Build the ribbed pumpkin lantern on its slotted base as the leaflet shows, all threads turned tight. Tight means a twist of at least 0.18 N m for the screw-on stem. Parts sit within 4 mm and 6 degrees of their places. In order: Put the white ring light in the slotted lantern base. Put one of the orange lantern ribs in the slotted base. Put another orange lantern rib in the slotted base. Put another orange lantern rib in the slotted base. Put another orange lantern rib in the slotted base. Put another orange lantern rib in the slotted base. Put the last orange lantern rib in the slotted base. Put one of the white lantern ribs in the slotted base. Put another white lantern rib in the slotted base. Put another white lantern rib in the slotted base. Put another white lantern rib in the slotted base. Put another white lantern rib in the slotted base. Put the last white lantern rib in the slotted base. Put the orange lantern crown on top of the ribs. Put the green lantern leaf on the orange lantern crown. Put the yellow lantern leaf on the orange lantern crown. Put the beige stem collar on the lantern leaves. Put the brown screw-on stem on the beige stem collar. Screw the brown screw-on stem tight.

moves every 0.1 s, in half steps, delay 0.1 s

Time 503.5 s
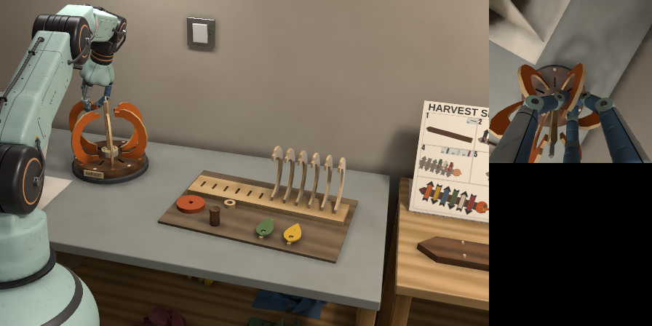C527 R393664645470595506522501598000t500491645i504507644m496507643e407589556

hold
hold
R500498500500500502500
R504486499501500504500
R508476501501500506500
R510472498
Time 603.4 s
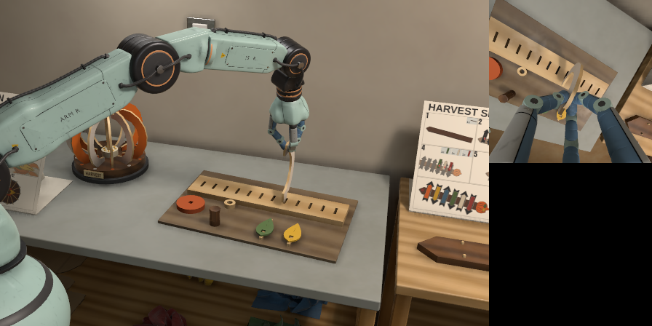C527 R532662586507598521594500467000t500489646i504505646m495505644e456591525

B500508500
hold
hold
hold
hold
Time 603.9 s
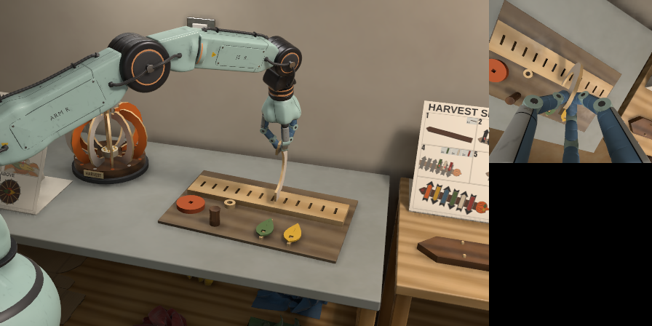C527 R528662587507598521594500467000t500489646i504505646m495505644e452591526

hold
hold
hold
R482496512500506500500
R460492526502512500500
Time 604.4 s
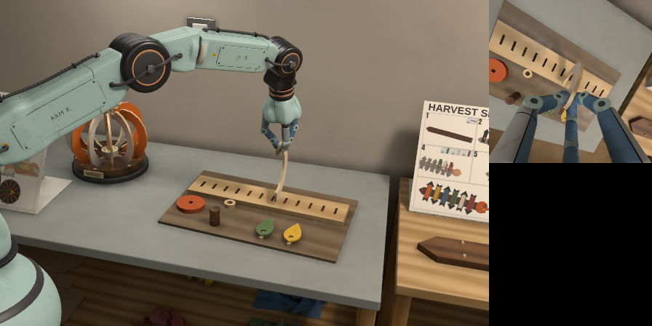C527 R528662587507598521594500467000t500489646i504505646m495505644e452591526

R435484543502520500500
R420482552502526500500
R410484560502530500500
R407486558504530501500
R404488561504530501500
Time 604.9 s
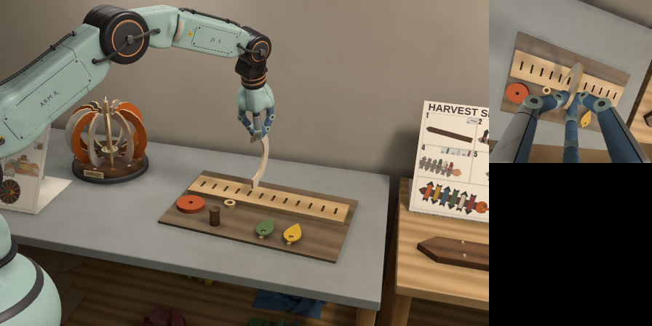C527 R511659599512597520586500449000t500489646i504505646m495505644e439577531

R404488561504528501500
R404490561504528501500
R407492558504528501500
R403492559504528501500
R403494557504528501500
